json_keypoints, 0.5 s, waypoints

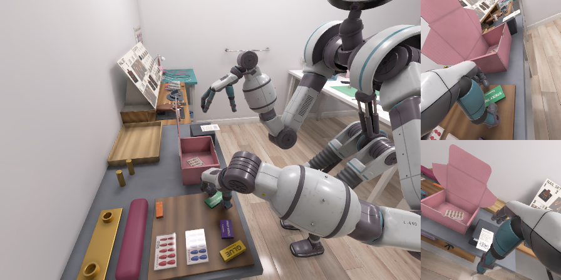R 612 -63 982, 5 11 -99, 99 10 6, 119, tips 21 -14 152, 30 130 154, 6 130 155. L 657 342 817, 2 -3 -100, -63 77 -3, 31, tips 24 -23 135, 24 -94 136, 9 -54 93. Base. Camera 696 833 1375, -4 -84 -54, -100 4 0
{"right": {"points": [606.2, -77.0, 1100.7, 543.2, -70.5, 977.3, 681.2, -56.2, 985.9], "thumb": [21.3, -13.6, 151.9], "index": [29.9, 129.6, 153.6], "middle": [5.8, 130.2, 154.5]}, "left": {"points": [654.9, 345.8, 937.1, 640.8, 361.8, 816.3, 672.9, 322.4, 818.1], "thumb": [24.2, -22.7, 134.9], "index": [24.1, -93.6, 136.4], "middle": [8.9, -54.2, 92.8]}, "base": [0.0, 0.0, 0.000]}

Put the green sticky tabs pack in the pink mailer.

{"right": {"points": [606.5, -75.2, 1101.0, 542.6, -69.4, 978.1, 680.8, -56.3, 985.4], "thumb": [21.2, -13.5, 151.9], "middle": [5.7, 130.2, 154.5]}, "left": {"points": [654.7, 345.6, 925.8, 640.7, 361.7, 805.1, 672.8, 322.3, 806.8], "thumb": [24.0, -22.1, 135.8], "index": [23.8, -93.6, 136.3], "middle": [8.9, -54.2, 92.7]}, "base": [-0.1, 0.2, 0.000]}
